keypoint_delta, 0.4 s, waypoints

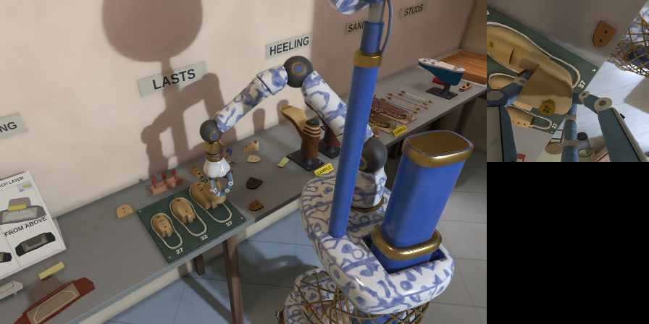R -122 790 895, 2 100 -2, 54 -3 -84, 42, tips 0 -66 146, 6 10 146, -5 9 146. Base. Camera 922, -3 59 80, 100 5 0

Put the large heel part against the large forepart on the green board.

R502500465498501502505500496t500523501i472483477m528484477 B500500500
